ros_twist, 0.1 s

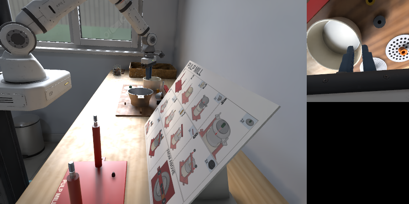R 580 335 955, 3 7 -100, -49 -87 -8, 15. Base. Camera 541 -743 1202, 7 93 -36, 100 -5 6

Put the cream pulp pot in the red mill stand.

twist: {linear: {x: 0.000, y: 0.000, z: 0.000}, angular: {x: 0.00, y: 0.00, z: 0.00}}
gripper: {position: 0.024}
cmd_vel: {linear: {x: 0.000, y: 0.000}, angular: {z: 0.00}}
